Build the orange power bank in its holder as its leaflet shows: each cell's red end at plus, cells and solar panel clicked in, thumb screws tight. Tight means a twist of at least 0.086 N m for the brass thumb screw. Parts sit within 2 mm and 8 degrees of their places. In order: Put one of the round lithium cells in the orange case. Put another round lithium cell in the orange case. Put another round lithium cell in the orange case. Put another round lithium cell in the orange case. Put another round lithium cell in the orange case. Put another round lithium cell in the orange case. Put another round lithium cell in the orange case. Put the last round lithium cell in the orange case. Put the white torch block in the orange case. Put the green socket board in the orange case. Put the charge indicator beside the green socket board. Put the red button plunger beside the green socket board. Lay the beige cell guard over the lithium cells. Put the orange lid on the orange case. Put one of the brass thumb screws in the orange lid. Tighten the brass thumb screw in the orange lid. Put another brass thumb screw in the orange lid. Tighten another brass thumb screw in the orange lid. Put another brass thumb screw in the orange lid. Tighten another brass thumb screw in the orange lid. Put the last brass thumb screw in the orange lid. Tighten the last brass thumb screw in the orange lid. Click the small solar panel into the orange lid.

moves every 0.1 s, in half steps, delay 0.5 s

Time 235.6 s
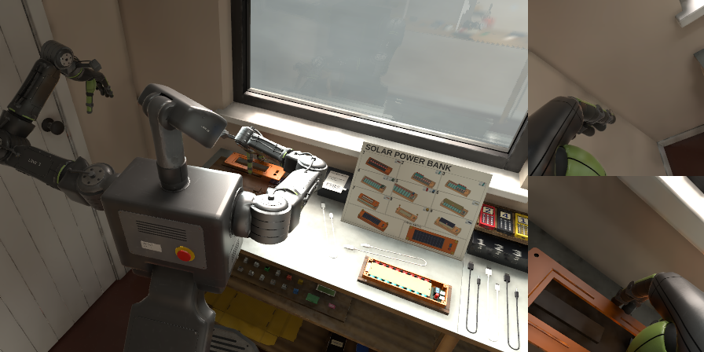C539 R500732557503600502544497590076t515502625i523594627m506592625r490541556l478541551e546680477 L363655540500600499477499403096t515512623i521394624m504394625r487393622l472396602e324655469

R592500400e567478383
R592500400e557474376
R589498400e545468371
R591498399
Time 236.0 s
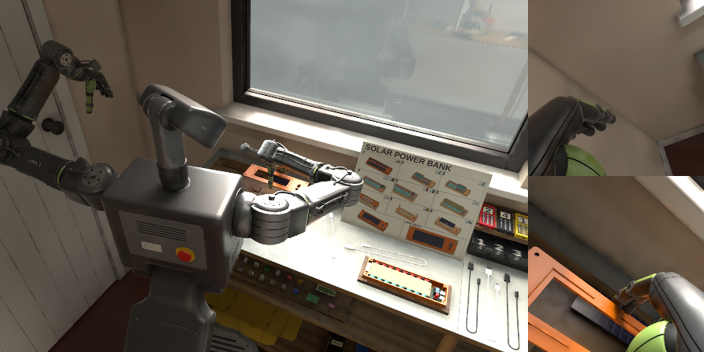C539 R520732535503600502544497590076t515502625i523594627m506592625r490543556l478541551e567679457 L362655540500600499477499403096t515512623i521394624m504394625r487393622l472396602e324655469

R591498399
R591498399
R588498401500498500500
R591498401
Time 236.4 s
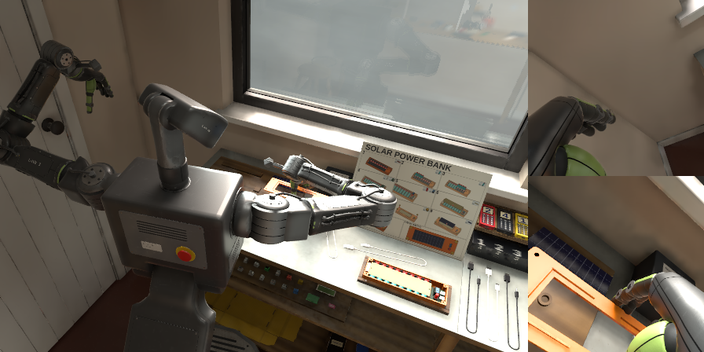C539 R540732514502600501544498590076t515502625i523594627m506592625r490543556l478541551e580674431 L362655540500600499477499403096t515512623i521394624m504394625r487393622l472396602e324655469

R589498403
R589500403e461452397
R591500401e455454409
R589498403e455452428
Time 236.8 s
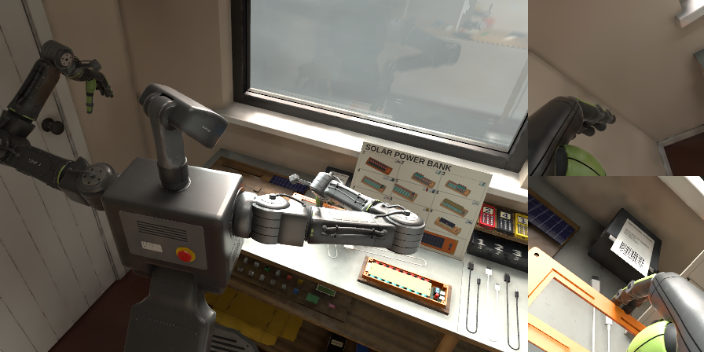C539 R560732492502600501544498590076t515502625i523594627m506592625r490543556l478541551e582664400 L363655540500600499477499403096t515512623i521394624m504394625r487393622l472396602e324655469

R587500403
R577500416499500499500
R564500431
R562500437499502499500e487466496
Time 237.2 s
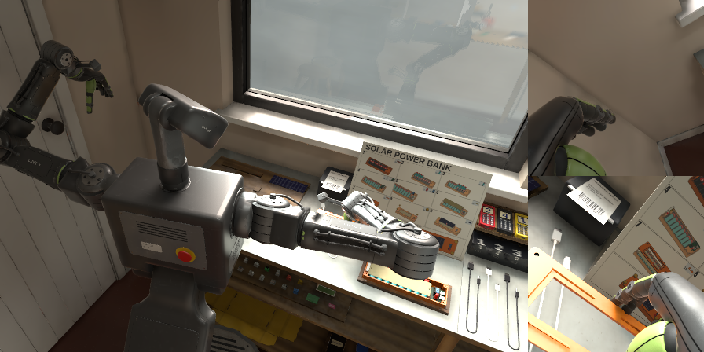C539 R580732471502600501543499590076t515502625i523594627m506592625r490543556l478541551e574653377 L363655539500600499477499403096t515512623i521394624m504394625r487393622l472396602e324655469

R562512437e490504485
R563526436e488544466
R549534447e493554470
R532534464
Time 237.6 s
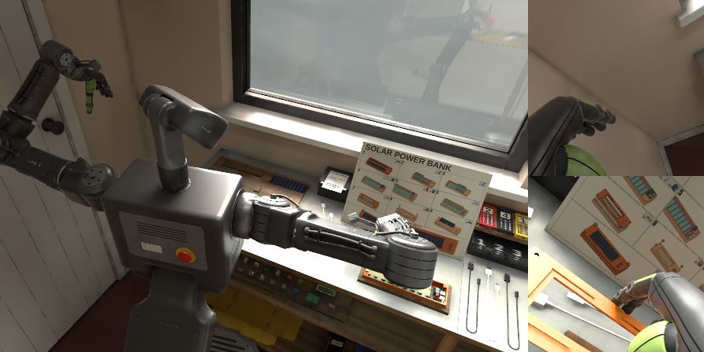C539 R597733451502600500543499590076t515502625i523594627m506592625r490543556l478541551e568641370 L363655539500600499477499403096t515512623i521394624m504394625r487393622l472396602e324655469

R517522483499498499500
hold
R499500501499500499500
hold
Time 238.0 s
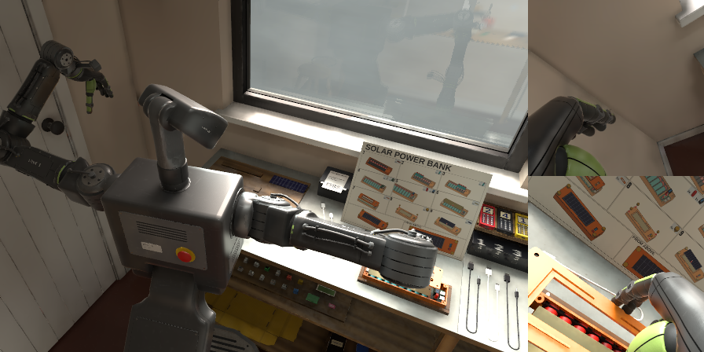C539 R610737438502600500544499590076t515502625i523594627m506592625r490543556l478541551e566647365 L363655539500600499477499403096t515512623i521394624m504394625r487393622l472396602e324655469

hold
hold
Rt498511500
hold
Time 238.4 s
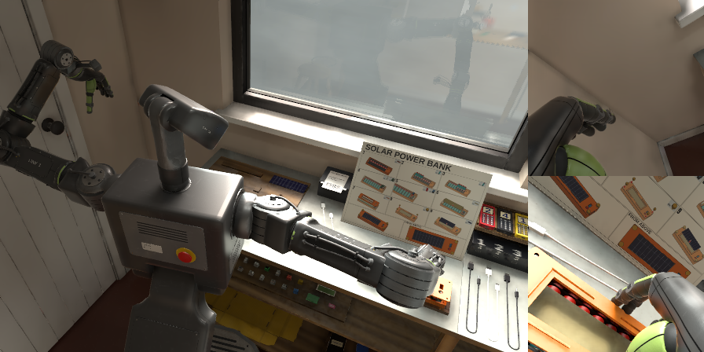C539 R613741434502600500543499590076t515502625i523594627m506592625r490543556l478541551e566650364 L363655539500600499477499403096t515512623i521394624m504394625r487393622l472396602e324655469

R499498504
hold
hold
R500498500
hold
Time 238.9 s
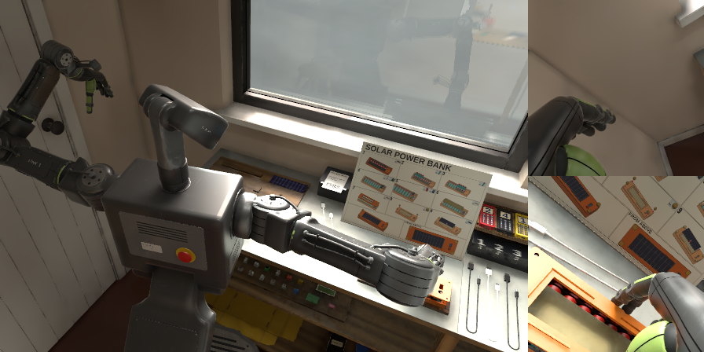C539 R613741434502600500544499590076t514502625i523594627m506592625r490543556l478541551e566650365 L363655539500600499477499403096t515512623i521394624m504394625r487393622l472396602e324655469

R499502499
R496510499501500499500t501511500
R493516499503500500500
R494514500
R499510501
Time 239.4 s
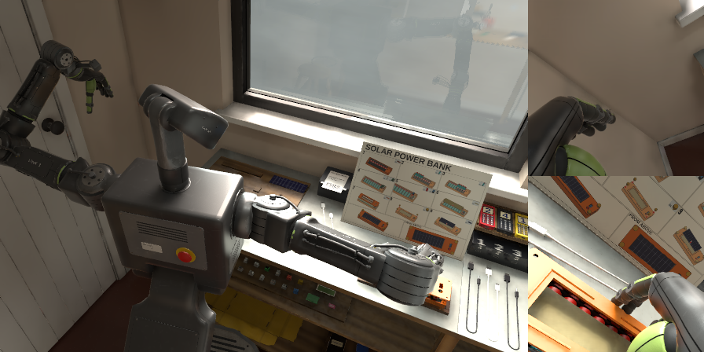C539 R613741435502600500544499590076t514502625i523594627m506592625r490543556l478541551e566650365 L363655539500600499477499403096t515512623i521394624m504394625r487393622l472396602e324655469

hold
R499500501
hold
hold
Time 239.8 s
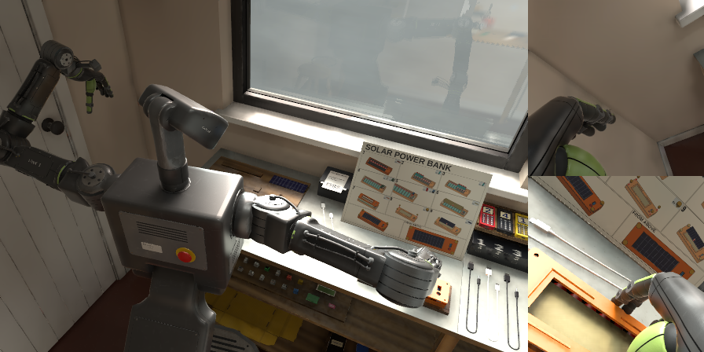C539 R612744434502600501543498590076t515502625i523594627m506592625r490543556l478541551e566651365 L363655539500600499477499403096t515512623i521394624m504394625r487393622l472396602e324655469

hold
R501500501500500497500
hold
hold
Rt500508501m500493500
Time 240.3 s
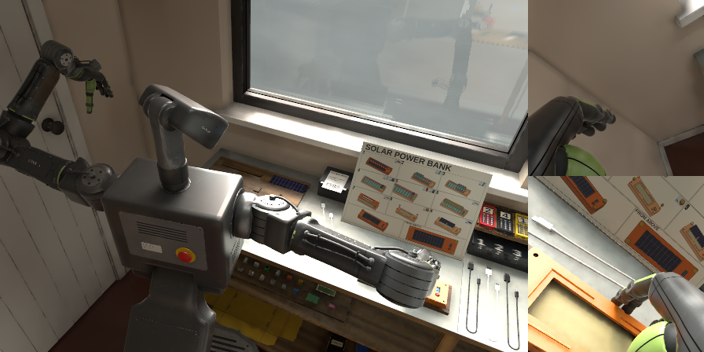C539 R612745434502600501543498590076t514502624i523594627m506592625r490543556l478541551e566651365 L363655539500600499477499403096t515512623i521394624m504394625r487393622l472396602e324655469

Rt500503500m500498500
Rt500499500i500501500m500501500
Rt500497500i500504500m500503500
Ri500503500m500503500
Ri500498500
R499496501t500498500m500503500r500498502l500499502
R499486501t500498500i500499499r500499504l501497503
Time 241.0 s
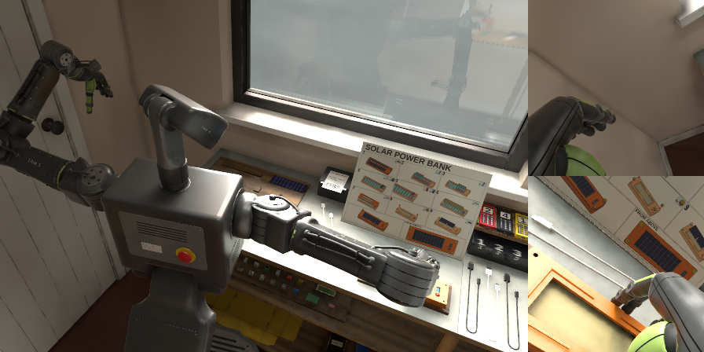C539 R612745434503600501543498590078t515500624i523594627m506593625r490543556l478541551e566651365 L363655539500600499477499403096t515512623i521394624m504394625r487393622l472396602e324655469

R499476499i500503499r500497505l501498505
R499472499r500499506l500499503
R499474501i500503499r500500504l500500502
R500484503r500500504l500500502
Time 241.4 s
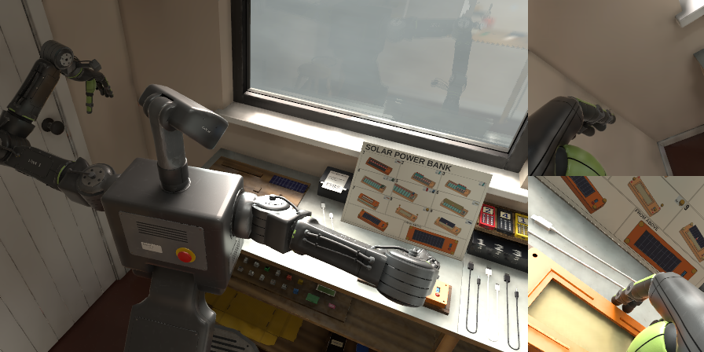C539 R612745434503600501543498590082t514498624i523594627m506596625r490542556l478541552e566651365 L363655539500600499477499403096t515512623i521394624m504394625r487393622l472396602e324655469

R500494500r500500502l501499502
Rr500500502l501500502
Rl501500502
R497496503500498500500t501506500i500494500m500494500r500500501
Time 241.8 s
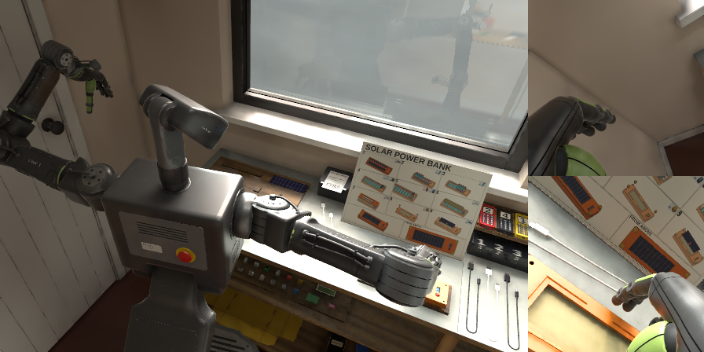C539 R612739434503600501543498590086t514496624i523597626m506597625r490540563l478539556e565648364 L363655539500600499477499403096t515512623i521394624m504394625r487393622l472396602e324655469

R489484511500496500500t501512500i500488500m500488500
R475470526500494500500i500488500m500488500
R450478546499488501500t500511500i500489500m500488500
R426490564499480501500t500511500i500488500m500488500
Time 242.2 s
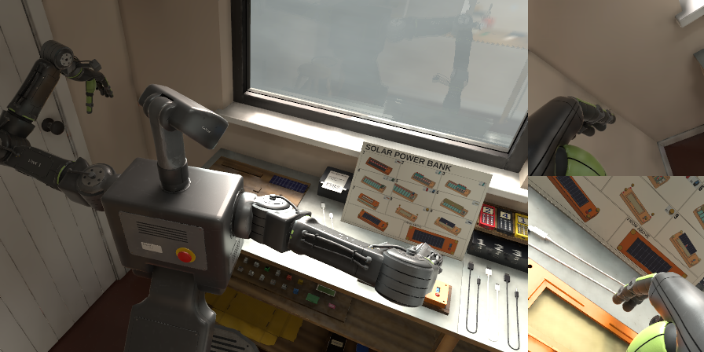C539 R612739434503600501543498590086t514496624i523598625m506597625r490540565l479539558e565648363 L363655539500600499477499403096t515512623i521394624m504394625r487393622l472396602e324655469

R412498579501476501500t500511500i500488500m500488500
R405500586501476501500t500510500i500488500m500488500
R405500586500476503500t500509500i500489500m500489500
R406498584500476503500t500510500i500495500m500495500
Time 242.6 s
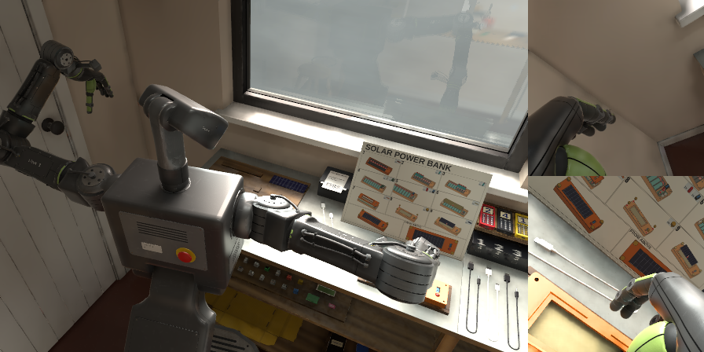C539 R606735439503600501538498592061t515508625i523584625m506584625r490540566l479539559e565644365 L363655539500600499477499403096t515512623i521394624m504394625r487393622l472396602e324655469

R406498584501474501500t500500499m500499500
R408498583500476500500t501511497i500493498m500493498r500500499l500501499
R406498584500476500500t500503500i500498500m500498500r500500501l500501500
R406498584501476501500t501515497i499493498m500493498r500500499l500500499
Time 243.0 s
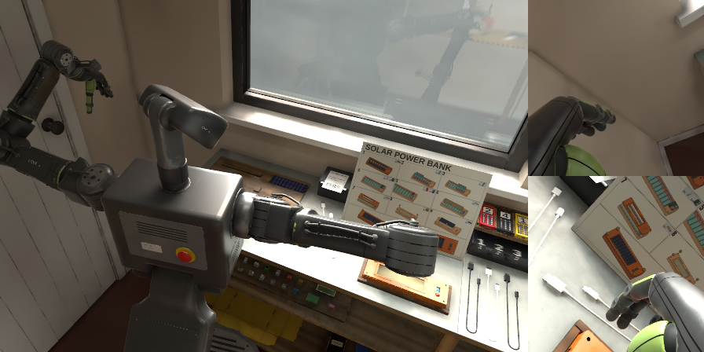C539 R587735457502600501521499598034t515521625i523569626m506569625r490540566l479539559e570641374 L363655539500600499477499403096t515512623i521394624m504394625r487393622l472396602e324655469

R408498583501476501500t502526491i498488496m499488495r500500497l500500498
R406498584500474500500t499497501i501502501m500502501r499500500l500500501
R409498582500474500500r500500501
R408498583500476500500e508560609
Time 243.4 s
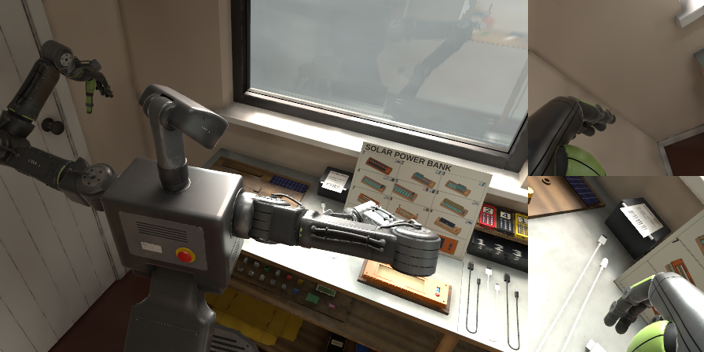C539 R566734475502600501503499600018t516530623i523563625m506563624r490540566l479539559e577653384 L363655539500600499477499403096t515512623i521394624m504394625r487393622l472396602e324655469

R408498583501476501500
R409498582501476501500m500501500
R416504572500478500500
R426506564501480499500
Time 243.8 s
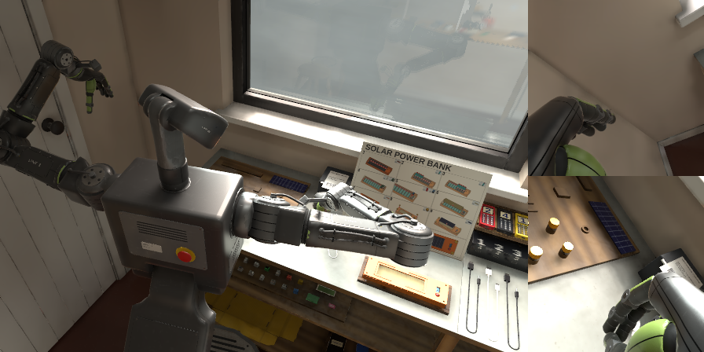C539 R546735493501600501484499599012t515535623i523563625m506562625r490540565l478539559e582667404 L363655540500600499477499403096t515512623i521394624m504394625r487393622l472396602e324655469

R445516547501486501500
R466522529501492501500
R487516510
hold
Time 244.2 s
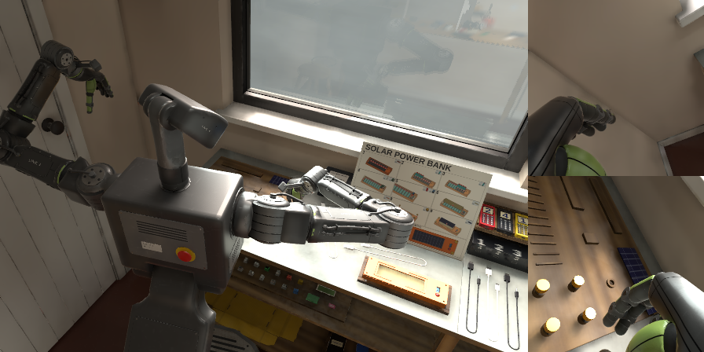C539 R526735511501600501467499594022t515528624i524565626m506565625r490540566l478539560e580678428 L363655540500600499477499403096t515512623i521394624m504394625r487393622l472396602e324655469

hold
hold
hold
hold
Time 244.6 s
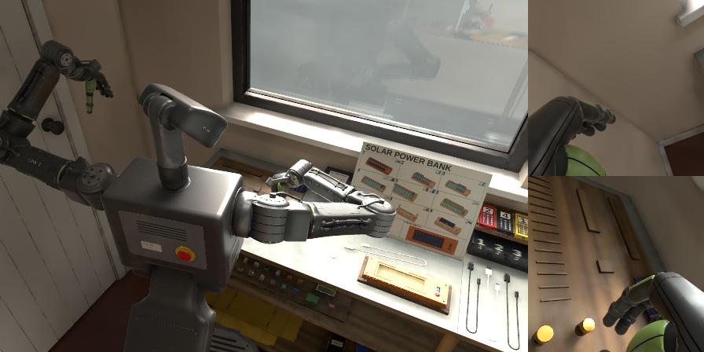C539 R517739518500600501460499592022t515528624i524565626m506565625r490540566l479539560e576683438 L362655540500600499477499403096t515512623i521394624m504394625r487393622l472396602e324655469

hold
R501498496
hold
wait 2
R484506499
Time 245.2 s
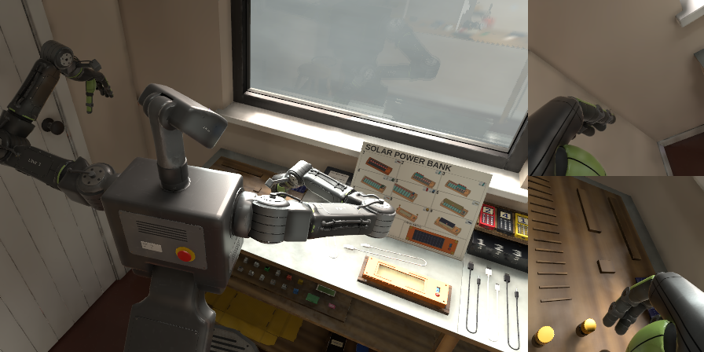C539 R517739518500600502460499592022t515528624i524565626m506565625r490540566l479539560e576683438 L362655540500600499477499403096t515512623i521394624m504394625r487393622l472396602e324655469

R469514500
R469522500e489514520
R482524499
R493516499
hold
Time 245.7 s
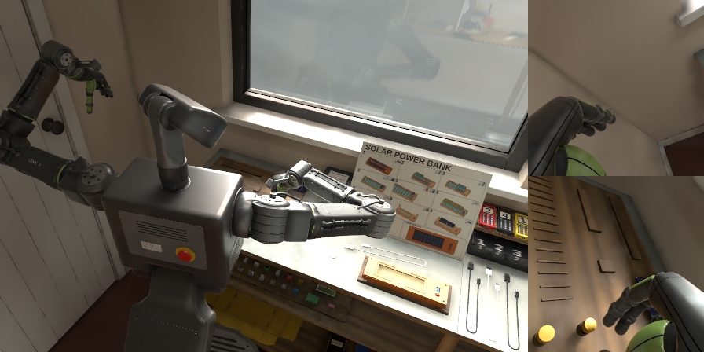C539 R517739518500600502460499592022t515528624i524565626m506565625r490540566l479539560e575683438 L362655540500600499477499403096t515512623i521394624m504394625r487393622l472396602e324655469

hold
hold
Rt500506500i500493500m500495500
hold
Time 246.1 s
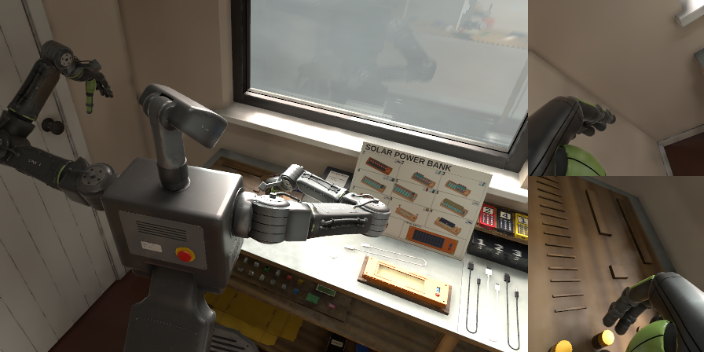C539 R512744518501600501460499592022t515528624i524565626m506565625r490540566l479539560e573686441 L362655540500600499477499403096t515512623i521394624m504394625r487393622l472396602e324655469

Ri500493500m500495500
Rt500505500i500493500m500494500
Rt500504500i499493500m500495500
Rt500501500i499497499m500499500
Rt501506498i499497498m500498498l500500499
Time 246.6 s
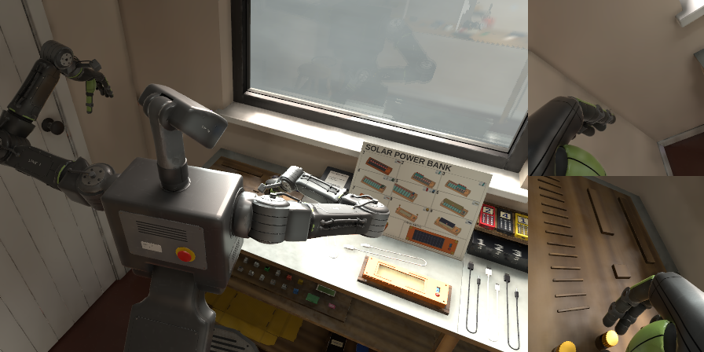C539 R512745518500600502460499592017t515531624i524562626m506563626r490540566l479539560e573686441 L362655540500600499477499403096t515512623i521394624m504394625r487393622l472396602e324655469

Rt501511496i499495497m500496497r500500497l500500497
Rl501500497
Rr500500497
Rr500500497l501501498
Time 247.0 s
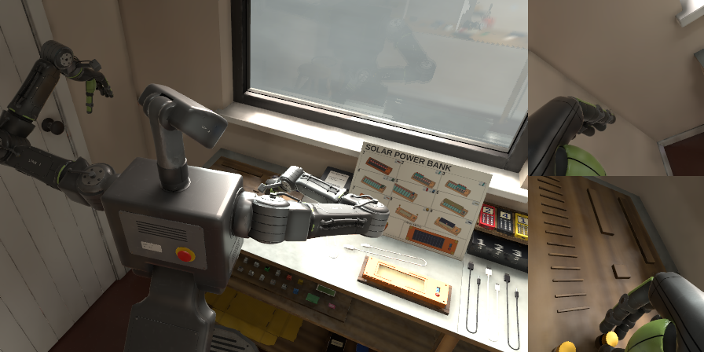C539 R512744519500600502460499592009t515534625i524556627m506559626r490540566l479539560e573686441 L362655540500600499477499403096t515512623i521394624m504394625r487393622l472396602e324655469

Rm499495498l501501498
Ri498495498r500500497l500500498
R501494499t501510497r500500497l500500498
R501480499l500500498
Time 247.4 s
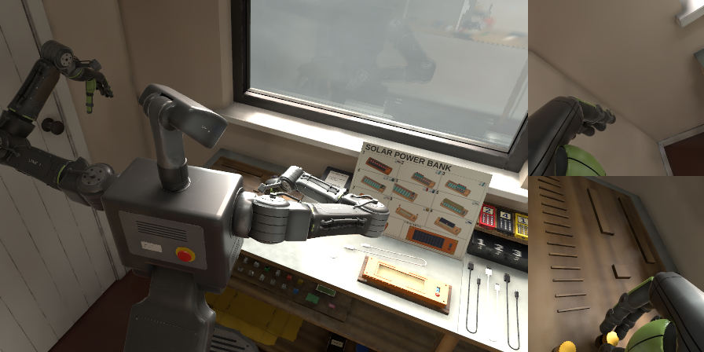C539 R512745518500600502460499592007t515535624i524556626m507559625r490540563l479539557e573686441 L362655540500600499477499403096t515512623i521394624m504394625r487393622l472396602e324655469

R506462494500496500500i499494498r500501497l500501498
R518452479500486500500l500501498
R535454461500472500500
R550470443500458500500e530448437
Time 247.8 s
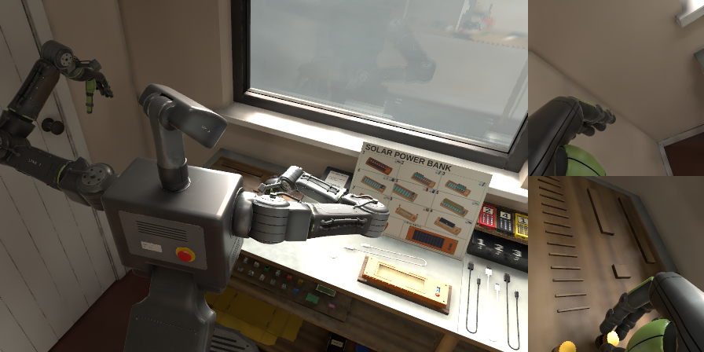C539 R512744519500600502460499592007t515535624i524556625m506559625r490540560l479540554e573686441 L362655540500600499477499403096t515512623i521394624m504394625r487393622l472396602e324655469

R564488431501448501500r499501499l500501499
R568498427501446501500
R571502424500444500500
R571502421500440500500m500494498r500502499
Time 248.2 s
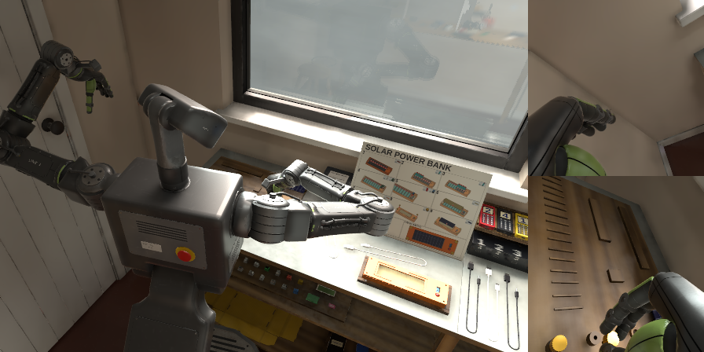C539 R515736514500600501450499587007t515535624i524556625m506559625r490541557l478541552e577680436 L362655540500600499477499403096t515512623i521394624m504394625r487393622l472396602e324655469

R577500416500434500500
R584500409499430501500
R588500404499428501500
R588502401497426500500
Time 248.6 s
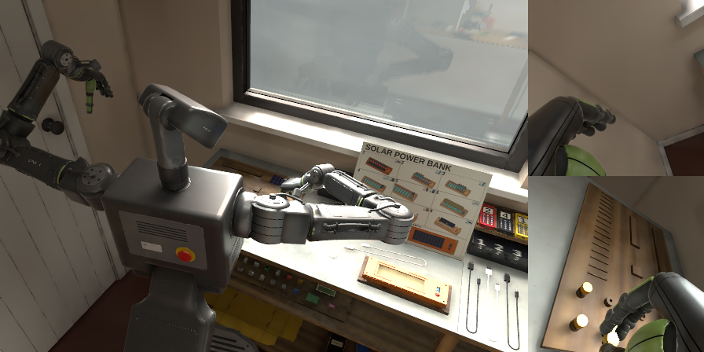C539 R529734499499600501420499560007t515535624i524555625m506559625r490542556l478542551e582672420 L363655540500600499477499403096t515512623i521394624m504394625r487393622l472396602e324655469

R588502401497424500500
R587502403497424500500
R589502400497424497500
R587502403497426497500
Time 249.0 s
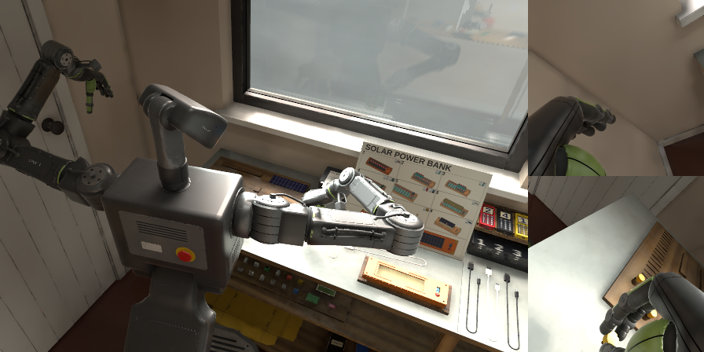C539 R547734480498600501401498514007t515535624i524555625m506558625r490543555l478542551e582669410 L363655540500600499477499403096t515512623i521394624m504394625r487393622l472396602e324655469

R582502407496430499500
R575502417497438497500
R556510437497452497500
R535518459496468499500
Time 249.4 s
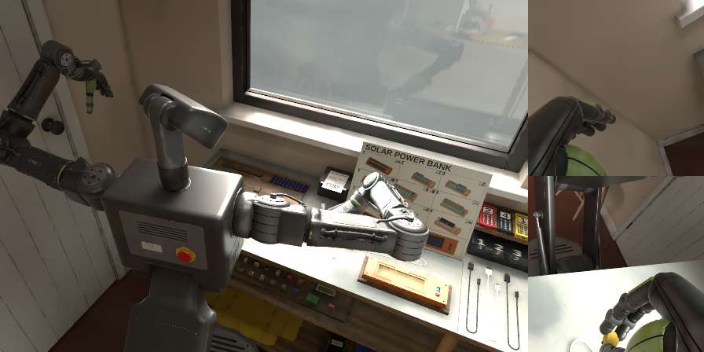C539 R566734460497600499409497459007t515535624i524555625m506558625r490543555l478542551e582666404 L363655540500600499477499403096t515512623i521394624m504394625r487393622l472396602e324655469

R518514479497484497500
R508506491499494499500
hold
hold
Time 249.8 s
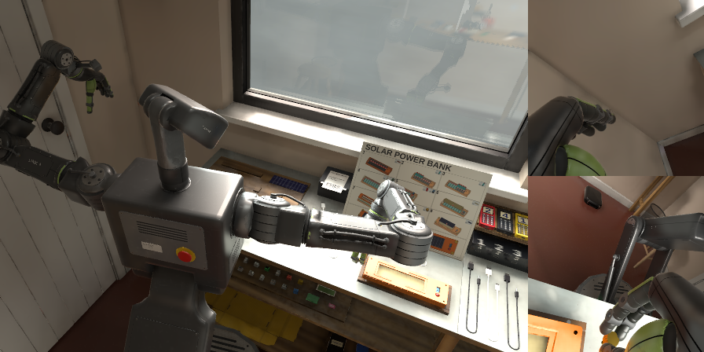C539 R581735443498600498436497424007t515535624i524555625m506558625r490543555l478542551e582663399 L363655539500600499477499403096t515512623i521394624m504394625r487393622l472396602e324655469

hold
hold
R497498500
hold
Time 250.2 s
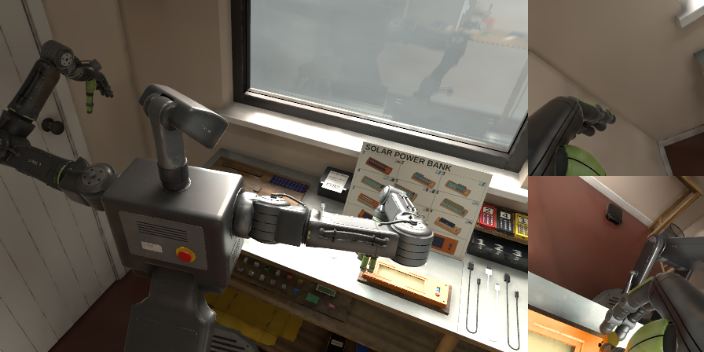C539 R584737440499600496442496419007t515535624i524555625m506558625r490543555l478542551e582663399 L363655540500600499477499403096t515512623i521394624m504394625r487393622l472396602e324655469

R499500501
hold
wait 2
R500500500501500501500
R501504499503500506500
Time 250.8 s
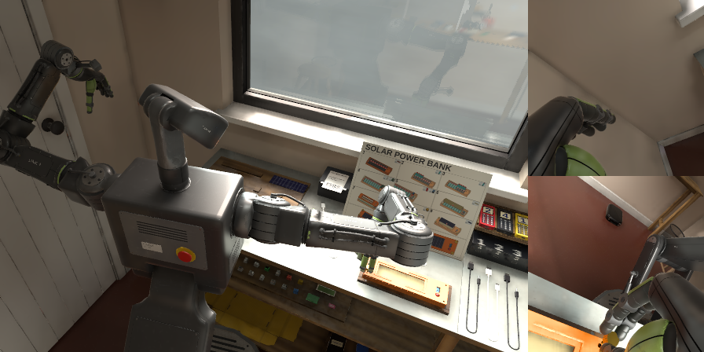C539 R584737440499600496441496419007t515535624i524555625m506558625r490543555l478542551e582663399 L363655540500600499477499403096t515512623i521394624m504394625r487393622l472396602e324655469

R501506499504500507500
R501506501503500506500
R501506501
R500508500
hold
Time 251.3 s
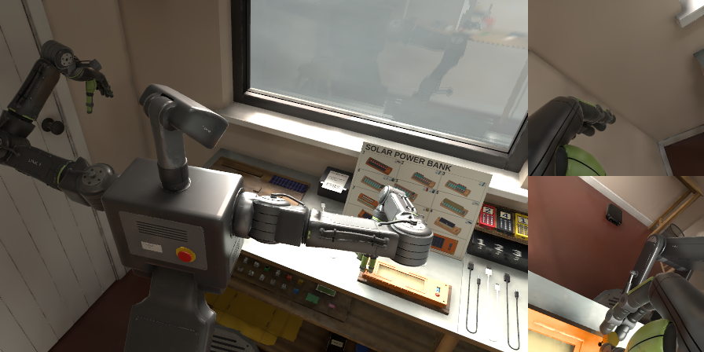C539 R584738440498600497442496419007t515535624i524555625m506558625r490543555l478542551e582664399 L363655540500600499477499403096t515512623i521394624m504394625r487393622l472396602e324655469

hold
hold
Rt501510497i498496499m500493497
hold
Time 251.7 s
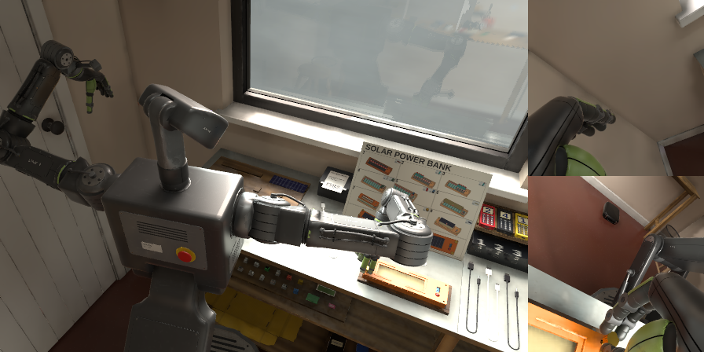C539 R584740440494600498442495419007t515535624i524555625m506558625r490543555l478542551e582664400 L363655540500600499477499403096t515512623i521394624m504394625r487393622l472396602e324655469

hold
R499496499
hold
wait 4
R497498500
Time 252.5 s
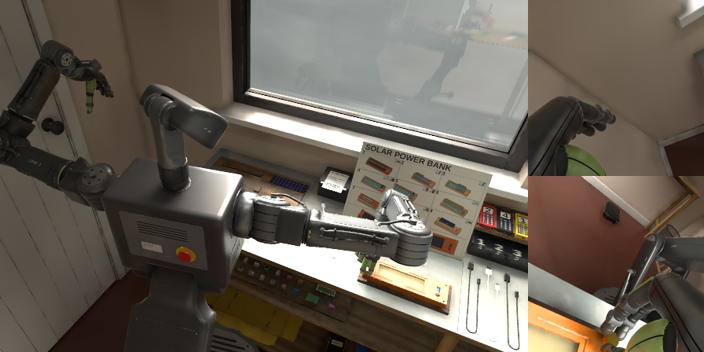C539 R584740440495600498442496419007t515535624i523555626m506558626r490543555l478542551e582664399 L363655540500600499477499403096t515512623i521394624m504394625r487393622l472396602e324655469

hold
hold
R499498499
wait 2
R499498499501502501500e500502500
Re500500500
Rt500510496m500494496e500500500
R497498497e500500500
Re500500500
Re499502501
Re499500501
R499498499e500500500
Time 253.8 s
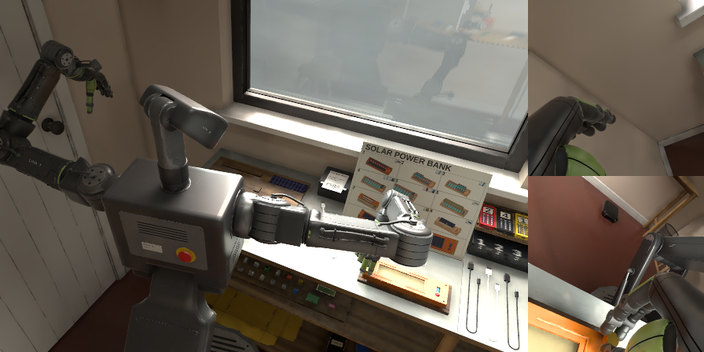C539 R584740440494600499441496419007t515535624i523555626m506558625r490543555l478542551e582664399 L363655540500600499477499403096t515512623i521394624m504394625r487393622l472396602e324655469

Re500500500
R500496497e494538486
Re491556480
R500498494500508500500e488566475
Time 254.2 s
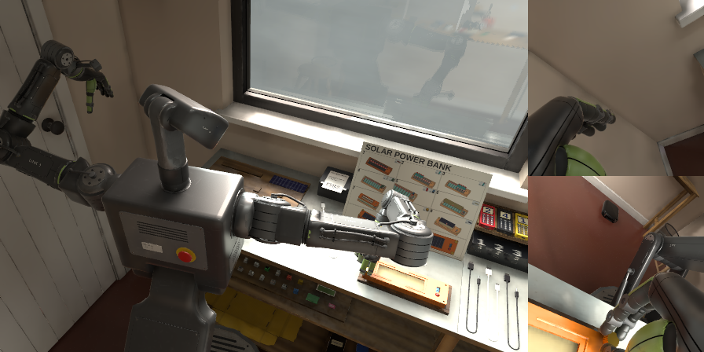C539 R584740440494600499441496419007t514535624i523555626m506558625r490543555l478542551e582664399 L363655540500600499477499403096t515512623i521394624m504394625r487393622l472396602e324655469

R501500493500532500500e487554465
R501500487501556501500t498509498
R504500484500574500500
R504498484500584500500
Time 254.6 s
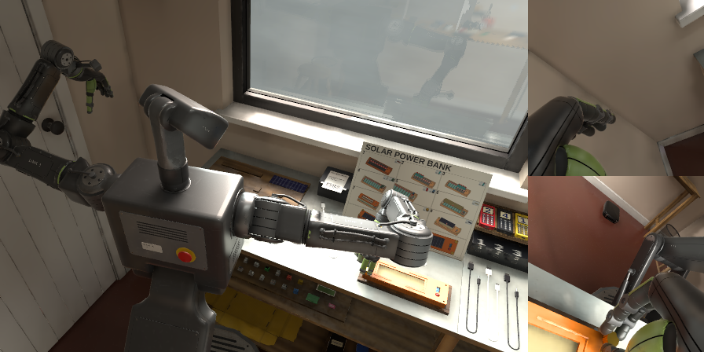C539 R584740441494600498443495418007t515535623i524556626m506559625r490543555l478542551e582665399 L363655539500600499477499403096t515512623i521394624m504394625r487393622l472396602e324655469

R504498484500586500500
R503500486500586500500t497509497i499492497m500495498
R500500492500584500500
R499500496500592500500t502510497i499496498m500493497
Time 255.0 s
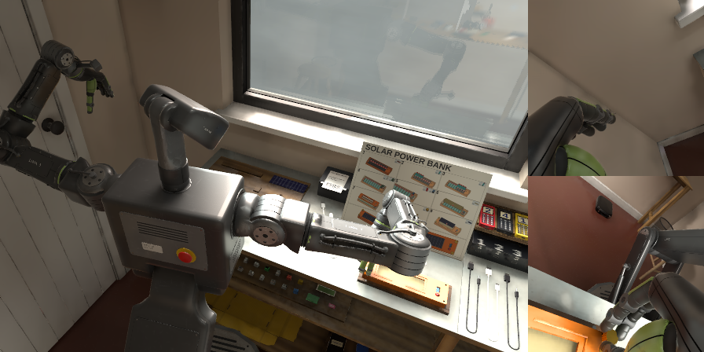C539 R584740441494600499431495428007t516536624i524558626m506558624r490543555l478542551e581671397 L363655539500600499477499403096t515512623i521394624m504394625r487393622l472396602e324655469

R499500496500600500500e446548433
R499500496499602499500
R499498496499600499500
R499500496500600500500
